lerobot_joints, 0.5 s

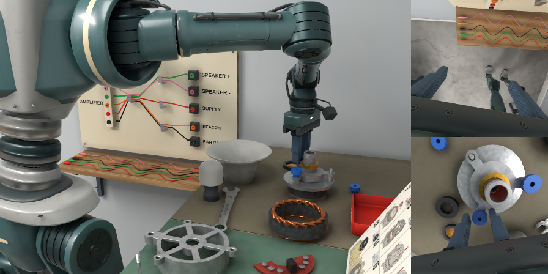R joints 95 59 -121 82 -83 64 122, 485 -405 81, 0 0 -100, -98 18 0, 33. L joints 73 -24 60 101 102 115 110, 442 372 251, 0 0 -100, 0 -100 0, 110. Torso joints 499. Base. Camera -543 -737 481, 81 49 -31, 51 -86 -2
{"right_j1.pos": 95.1, "right_j2.pos": 58.7, "right_j3.pos": -121.2, "right_j4.pos": 82.4, "right_j5.pos": -83.4, "right_j6.pos": 63.8, "right_j7.pos": 122.0, "right_grip.pos": 30, "left_j1.pos": 72.9, "left_j2.pos": -23.7, "left_j3.pos": 60.2, "left_j4.pos": 100.7, "left_j5.pos": 102.4, "left_j6.pos": 114.6, "left_j7.pos": 109.9, "left_grip.pos": 100, "t1.pos": 499.1, "forward.pos": 0.0, "left.pos": 0.0, "turn_left.pos": 0.0}

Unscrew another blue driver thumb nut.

{"right_j1.pos": 94.7, "right_j2.pos": 58.9, "right_j3.pos": -120.8, "right_j4.pos": 82.6, "right_j5.pos": -83.7, "right_j6.pos": 63.6, "right_j7.pos": 117.0, "right_grip.pos": 18, "left_j1.pos": 72.8, "left_j2.pos": -23.8, "left_j3.pos": 60.3, "left_j4.pos": 100.8, "left_j5.pos": 102.5, "left_j6.pos": 114.5, "left_j7.pos": 109.9, "left_grip.pos": 100, "t1.pos": 500.3, "forward.pos": 0.0, "left.pos": 0.0, "turn_left.pos": 0.0}
